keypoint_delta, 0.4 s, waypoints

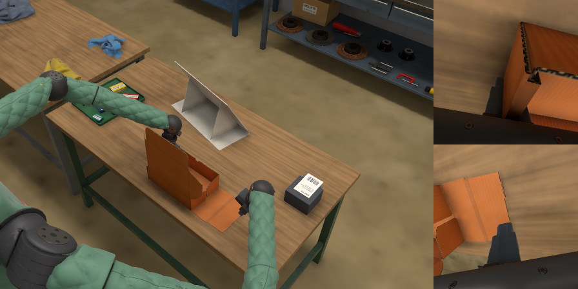R 112 1383 988, -27 93 25, 70 37 -61, 0. L -229 1446 1298, -22 94 -24, 75 0 -67, 9. Base. Camera 2251, 1 71 70, 100 -1 0

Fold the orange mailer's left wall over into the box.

R501561499492494506492496506 L492500506508498493520501483 B500500500
